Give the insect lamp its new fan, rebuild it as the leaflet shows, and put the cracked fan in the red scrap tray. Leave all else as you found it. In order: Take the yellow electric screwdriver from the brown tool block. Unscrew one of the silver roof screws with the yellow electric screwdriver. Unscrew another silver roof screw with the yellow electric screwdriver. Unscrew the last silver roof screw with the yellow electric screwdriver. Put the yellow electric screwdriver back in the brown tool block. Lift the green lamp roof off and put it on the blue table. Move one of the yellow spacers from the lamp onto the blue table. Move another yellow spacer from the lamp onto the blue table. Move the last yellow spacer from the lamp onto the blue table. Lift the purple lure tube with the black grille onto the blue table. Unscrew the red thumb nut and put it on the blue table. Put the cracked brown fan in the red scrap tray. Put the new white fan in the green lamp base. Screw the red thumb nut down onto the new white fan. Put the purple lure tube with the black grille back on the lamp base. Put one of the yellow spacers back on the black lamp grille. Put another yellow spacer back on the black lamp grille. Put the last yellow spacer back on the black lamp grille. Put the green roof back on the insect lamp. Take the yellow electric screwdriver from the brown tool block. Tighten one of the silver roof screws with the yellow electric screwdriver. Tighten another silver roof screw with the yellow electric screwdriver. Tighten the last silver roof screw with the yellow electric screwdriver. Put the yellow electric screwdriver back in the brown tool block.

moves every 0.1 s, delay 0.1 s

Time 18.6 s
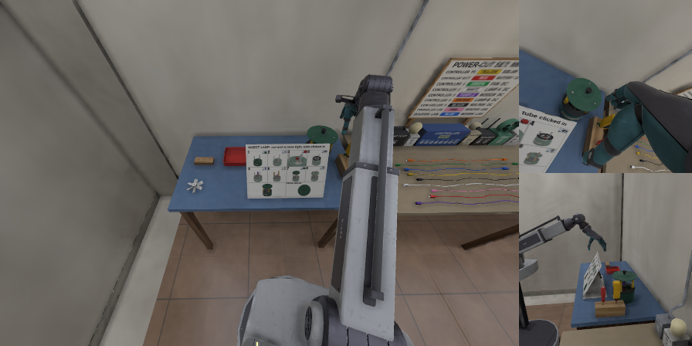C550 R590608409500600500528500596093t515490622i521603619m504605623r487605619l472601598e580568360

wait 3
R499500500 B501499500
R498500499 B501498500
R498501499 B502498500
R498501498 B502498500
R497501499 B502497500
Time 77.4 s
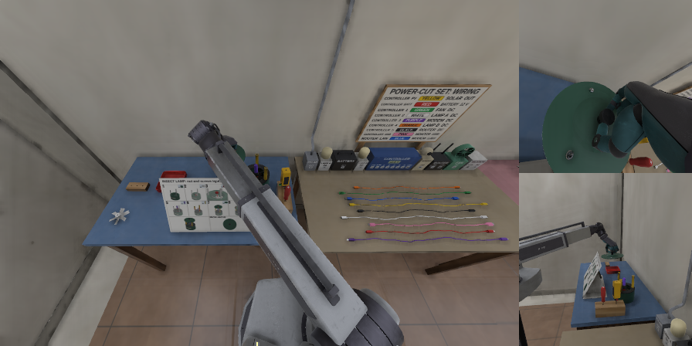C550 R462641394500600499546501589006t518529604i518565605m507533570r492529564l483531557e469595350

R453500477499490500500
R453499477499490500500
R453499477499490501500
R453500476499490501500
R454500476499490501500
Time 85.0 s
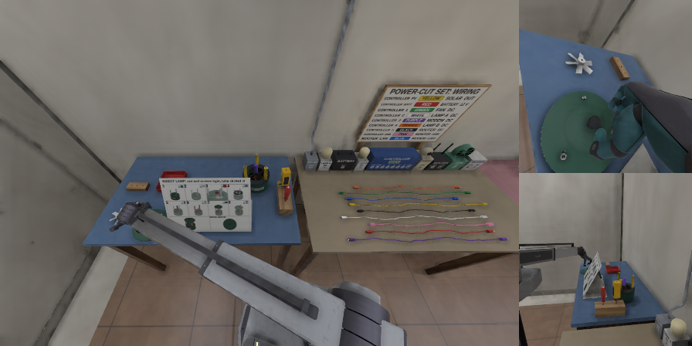C550 R354705344501600495440504580023t517519606i517577607m506536587r492532578l482532570e395649315

Rt500477514i499521511
Rt497476510i501515505
Rt499486504i501508501
Rt500493501i500505499
Rt500497500i500503499
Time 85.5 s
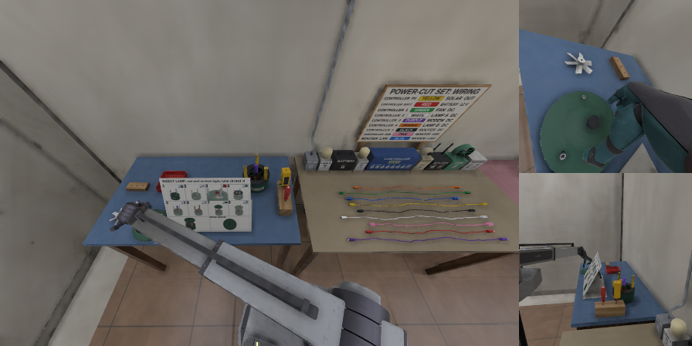C550 R354705344501600495440504580062t516492622i515601619m506536587r492532578l482532570e395649315

Rt498498499
R501494500
R501485500t499500500
R501472500
R501459500
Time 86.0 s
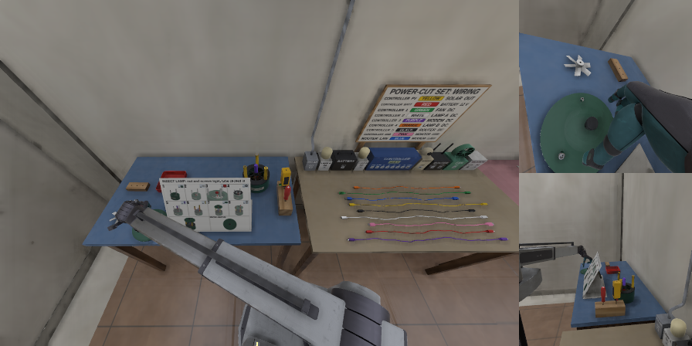C550 R354698344501600495440504580065t515490622i515603618m506536587r492532578l482532570e395644315

R501451501
R501447501
R501446501
R501445500
R503445501501500500500
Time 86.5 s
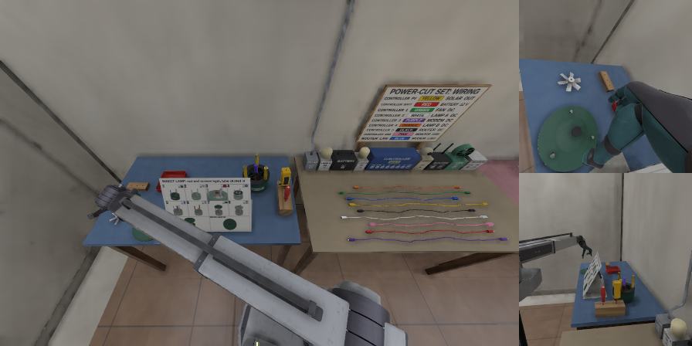C550 R354674344501600495440504580065t515490622i515603618m506536587r492532578l482532570e395624315

R506446503
R514451509t500503500i500497501
R525458516t500507500i500494502
R536469522t500510500i500492503
R543482526t500511500i500493502
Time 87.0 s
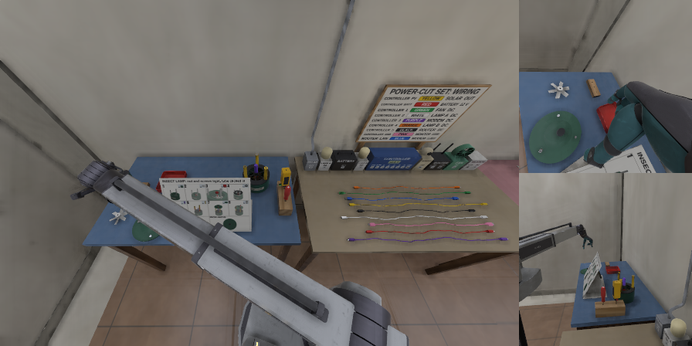C550 R361648349501600496440503580058t515495622i515599620m506536587r492532578l482532570e401601317

R546492528t500511500i500493502
R547498529t500511500i499492502
R548499529501500500500t500510500i499491502
R548500529t500507500i500490501
R548500529t500505500i500489501
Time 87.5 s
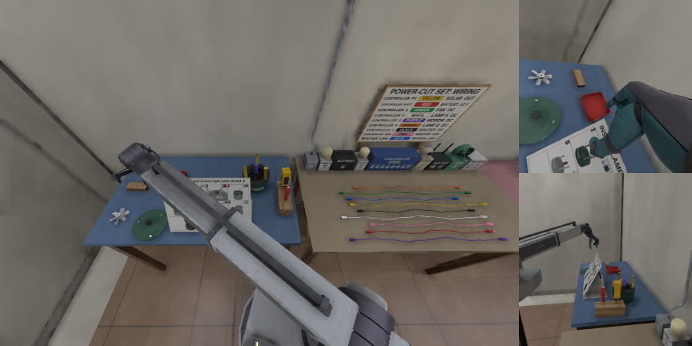C550 R394644365500600497440502580033t515512622i515584623m506536587r492532578l482532570e432597331

R547500529t500504500i500489500
R547499529t500504500i500491500
R547499529t500505500
R548500529t500507500
R548500528t500500499i500494499m500500499
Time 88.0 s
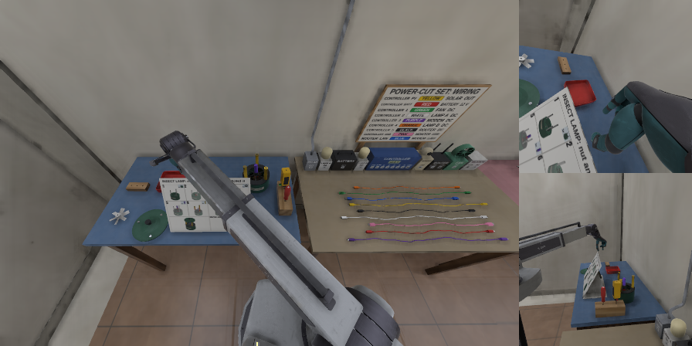C550 R416644379500600497440502580021t515519622i515572623m506536587r492532578l482532570e450597341

R547500528t500496500i499500500
R547500529501500500500t500499500i500501500
R547500529t500504500
R548500528i500501500
R548500528
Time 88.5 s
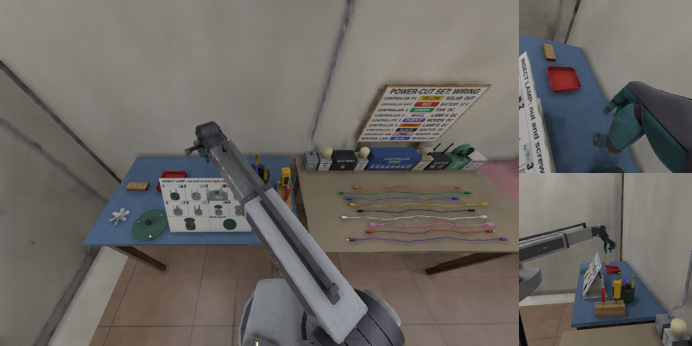C550 R443644396500600498440501580018t515522622i515571623m506536586r492532578l482532570e476597355

R547501529
R547501529
R547500529
R547500528
R547500528501501500500
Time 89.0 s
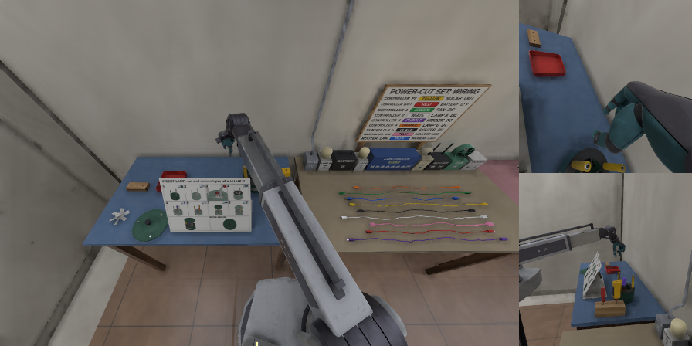C550 R466644409500600498440502580017t515523622i515572623m506536586r492532578l482532570e493597366

R548501529
R547501529
R546507528
R543516526
R536528521501500500500
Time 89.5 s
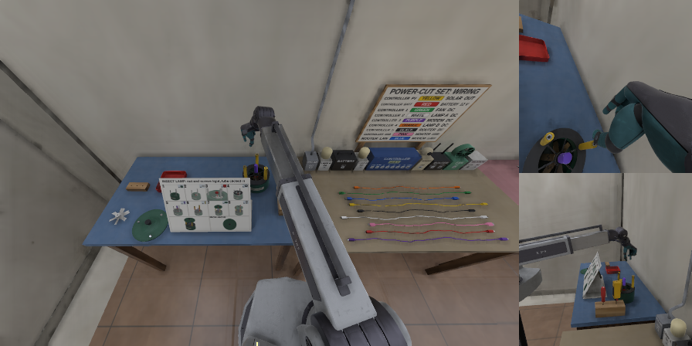C550 R491646424500600499441501580017t515523622i515572623m506536586r492532578l482532570e514598379

R526538515
R515537509
R506529504
R502518501
R501508500
